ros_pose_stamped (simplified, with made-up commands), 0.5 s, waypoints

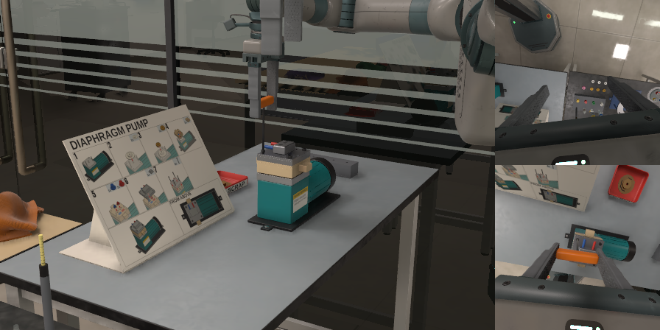R 557 -215 284, 0 0 -100, -22 -98 0, 79. L 377 461 532, 0 0 -100, 0 100 0, 128. Base. Camera 198 1347 640, 24 -93 -30, -97 -25 0
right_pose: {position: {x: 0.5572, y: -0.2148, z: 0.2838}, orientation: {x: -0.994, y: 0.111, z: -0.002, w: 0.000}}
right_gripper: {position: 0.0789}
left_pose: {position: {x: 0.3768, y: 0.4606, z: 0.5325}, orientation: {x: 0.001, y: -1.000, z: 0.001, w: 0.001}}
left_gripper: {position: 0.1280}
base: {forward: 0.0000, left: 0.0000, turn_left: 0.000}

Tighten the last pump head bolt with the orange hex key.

right_pose: {position: {x: 0.5575, y: -0.2143, z: 0.2821}, orientation: {x: -0.738, y: 0.674, z: -0.001, w: 0.004}}
right_gripper: {position: 0.0700}
left_pose: {position: {x: 0.3774, y: 0.4607, z: 0.5324}, orientation: {x: 0.001, y: -1.000, z: 0.001, w: 0.001}}
base: {forward: -0.0001, left: 0.0001, turn_left: 0.000}
